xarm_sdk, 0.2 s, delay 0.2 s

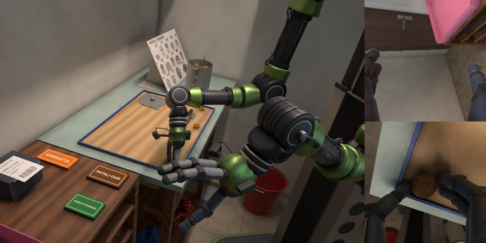R 470 -130 25, 0 0 -100, 0 -100 0, 41, tips 0 -30 146, 12 28 146, -12 28 147. L 565 318 294, 92 18 -34, -33 -6 -94, 126, tips 0 75 145, 12 -74 147, -12 -74 147. Base. Camera 672 670 663, -22 -84 -49, -97 19 12
right.set_servo_cartesian([469.7, -130.5, 24.6, 179.9, -0.1, -0.2])
right.set_gripper_position(275)
right.move_thumb(0.0, -29.5, 145.5)
right.move_index(11.5, 28.3, 146.3)
right.move_middle(-11.5, 28.3, 146.5)
left.set_servo_cartesian([565.4, 317.7, 293.8, -109.7, 0.1, -78.7])
left.set_gripper_position(850)
left.move_thumb(0.0, 75.2, 145.4)
left.move_index(11.5, -74.1, 146.5)
left.move_middle(-11.5, -74.1, 146.5)
base.move(0.0, 0.0, 0.0)

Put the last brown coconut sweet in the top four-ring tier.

right.set_servo_cartesian([469.9, -130.2, 24.5, 179.9, -0.1, -0.2])
right.set_gripper_position(120)
right.move_thumb(0.0, -22.2, 144.9)
right.move_index(11.5, 23.4, 146.3)
right.move_middle(-11.5, 22.4, 145.9)
left.set_servo_cartesian([565.5, 317.8, 293.6, -109.7, 0.1, -78.7])
base.move(-0.1, -0.1, 0.0)
